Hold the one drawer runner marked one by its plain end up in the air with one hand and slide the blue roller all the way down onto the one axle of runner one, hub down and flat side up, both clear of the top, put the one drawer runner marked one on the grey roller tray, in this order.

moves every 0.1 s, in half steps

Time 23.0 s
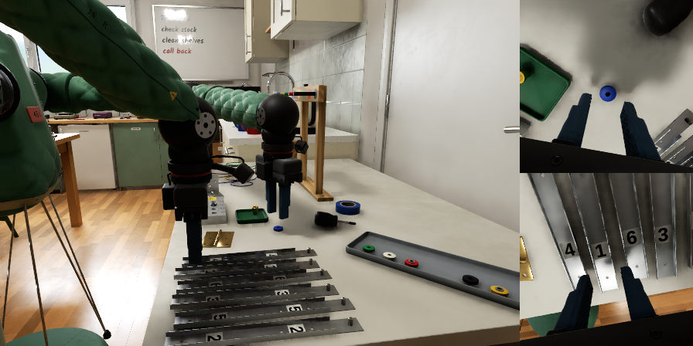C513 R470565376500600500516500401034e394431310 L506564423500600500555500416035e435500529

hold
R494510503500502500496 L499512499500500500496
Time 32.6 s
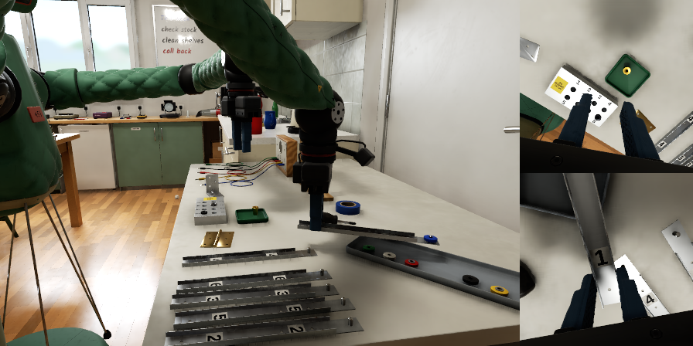C513 R526562400501600500471500404024e435435339 L485533452500600500555500416034e431483566

R591502501500538497500
R588502501498536496500
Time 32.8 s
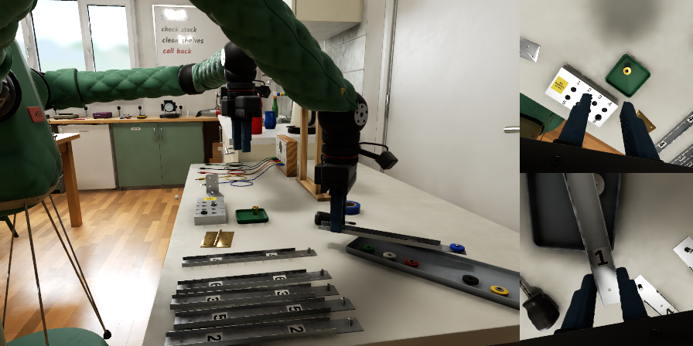C513 R536563400501600499457500410024e441437345 L485533452500600500555500416034e431483566

R591504501498536496500
R585506502500534497500
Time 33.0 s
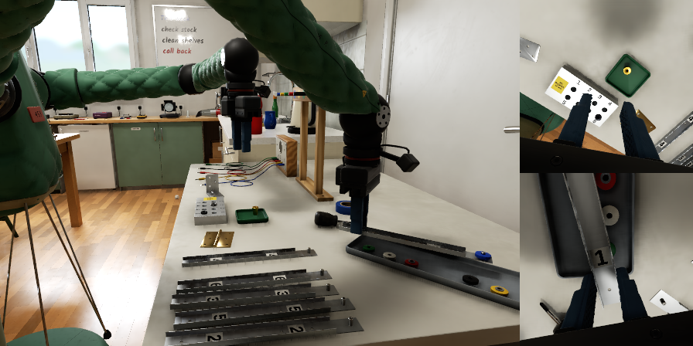C513 R547564400501600499445500416024e447439352 L485533452500600500555500416034e431483566

R577506502500530497500
R555512499500522497500
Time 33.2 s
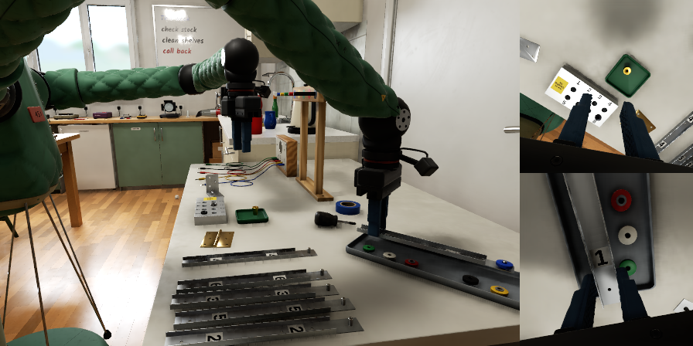C513 R555566400501600499437500423024e452443357 L485533452500600500555500416034e431483566

R525520499500512497500
R504522501
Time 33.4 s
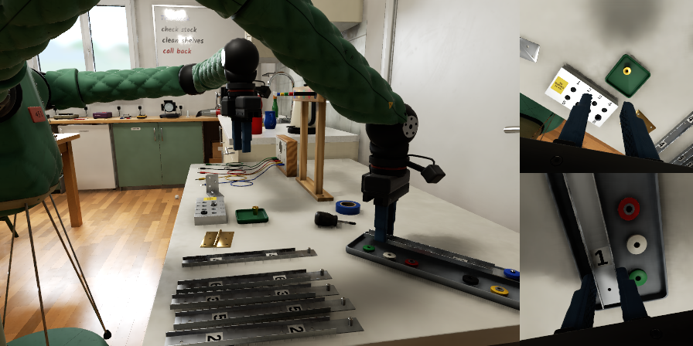C513 R557569400502600499434500425024e454445359 L485533452500600500555500416034e431483566

R497520500499500499500
R497512500
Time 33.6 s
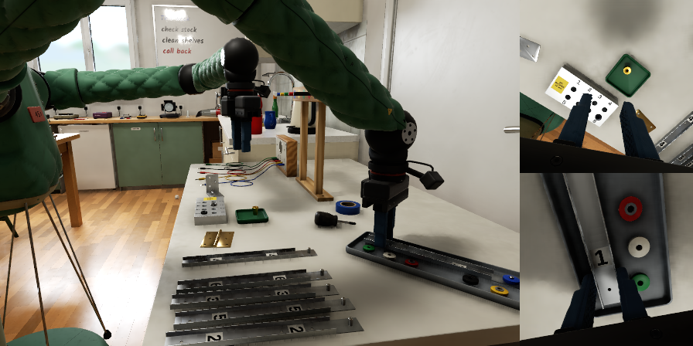C513 R557571400502600498434500425024e455447360 L485533452500600500555500416034e431483567

R497504503
hold
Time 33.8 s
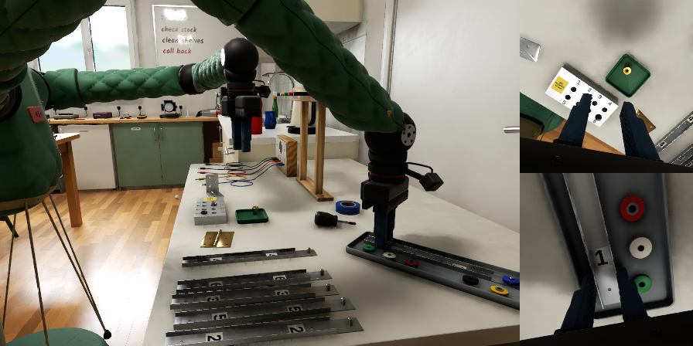C513 R557572400502600498434500425024e455447360 L485533452500600500555500416034e431483567

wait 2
R497496500500500500510
R497496500500500500503
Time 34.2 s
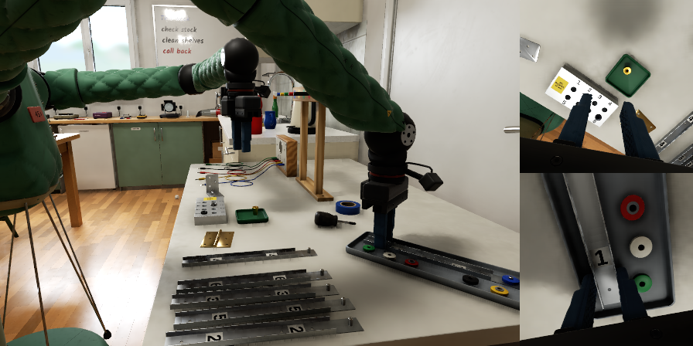C513 R557572400502600498434500425024e455447360 L485533452500600500555500416034e431483566

R497488500e514512518
R497474500e512506516
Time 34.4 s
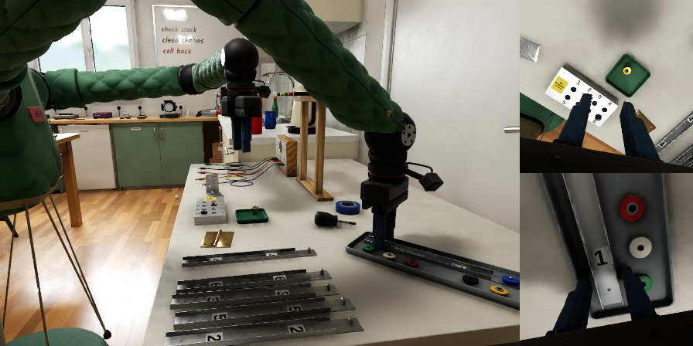C513 R557571400502600498434500425034e455446361 L485533452500600500555500416034e431483566

R496454502
R496440502
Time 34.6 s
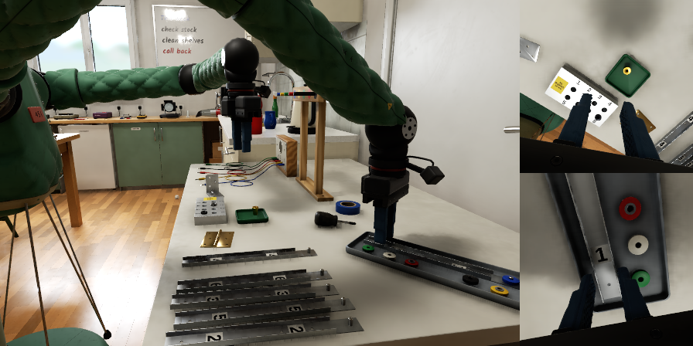C513 R557567400502600498434500425027e454444360 L485533452500600500555500416034e431483566

R496428502500500500533
R496416502
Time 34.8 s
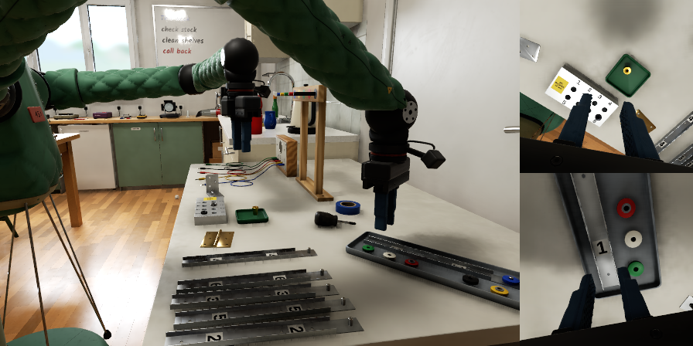C513 R557560400502600498434500425027e452441359 L485533452500600500555500416034e431483566

R494412503
R494416503
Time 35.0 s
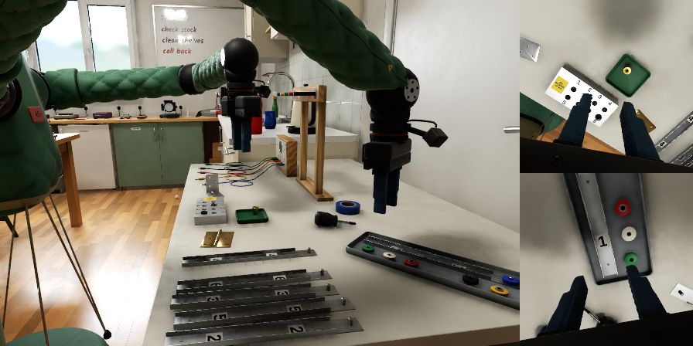C513 R557551400502600498434500425057e449437358 L485533452500600500555500416034e431483566

R496430502
R496448502
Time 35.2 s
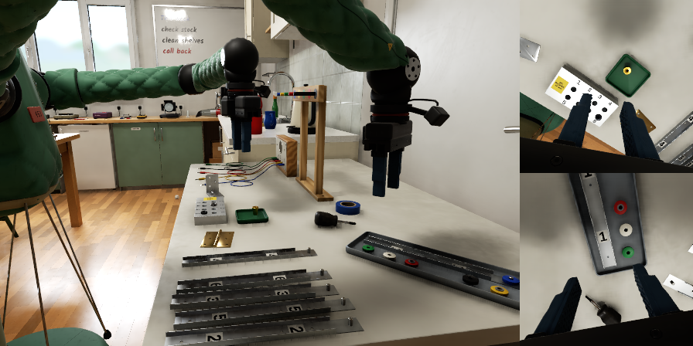C513 R556543400502600498434500425060e447434357 L485533452500600500555500416034e431483566

R497468503
hold
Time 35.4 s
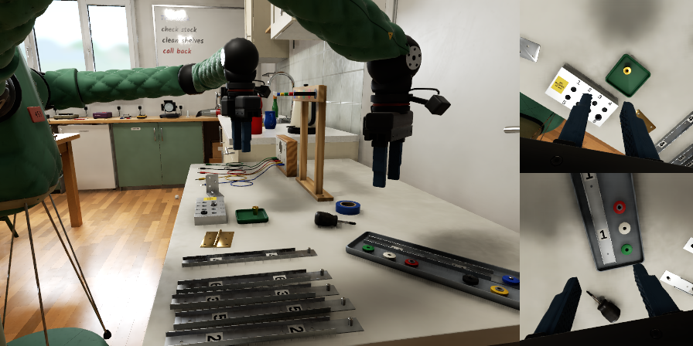C513 R556540401502600498434500425060e446433357 L485533452500600500555500416034e431483566

R497494500
hold
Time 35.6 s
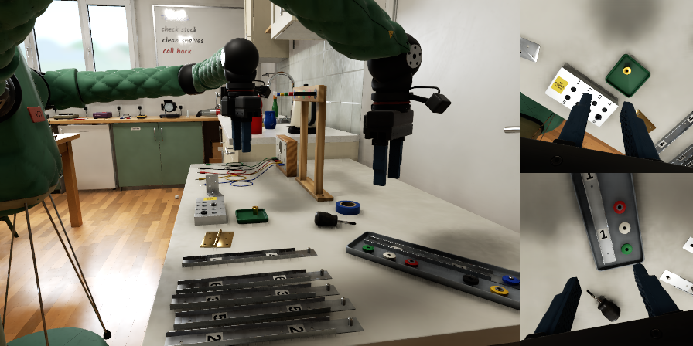C513 R556540401502600498434500425060e446433357 L485533452500600500555500416034e431483566

hold
hold
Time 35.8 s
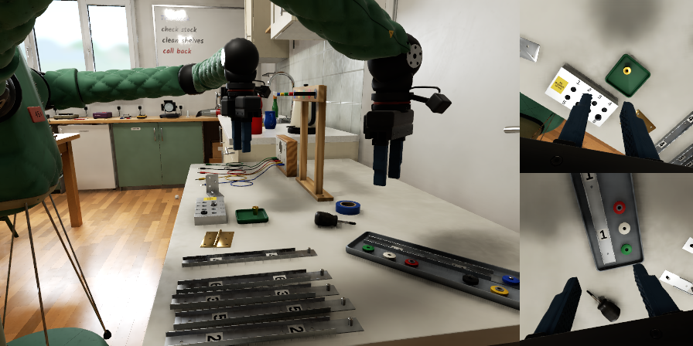C513 R556539401502600498434500425060e446433357 L485533452500600500555500416034e431483566

hold
hold
